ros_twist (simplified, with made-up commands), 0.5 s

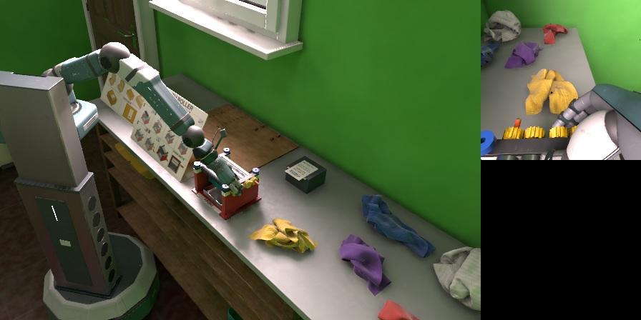R -72 -722 988, 44 -44 -78, -84 -51 -18, 31, tips 15 27 124, 21 69 125, 5 77 125. Base. Camera -1137 -914 1890, 79 14 -59, 19 -98 2

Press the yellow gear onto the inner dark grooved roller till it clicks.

twist: {linear: {x: -0.001, y: -0.001, z: 0.000}, angular: {x: 0.00, y: 0.00, z: 0.00}}
gripper: {position: 0.018}
thumb: {thumb_x: -0.009, thumb_y: -0.067, thumb_z: 0.033}
index: {index_x: 0.002, index_y: 0.045, index_z: 0.017}
middle: {middle_x: 0.000, middle_y: 0.024, middle_z: 0.006}
cmd_vel: {linear: {x: 0.000, y: 0.000}, angular: {z: 0.000}}
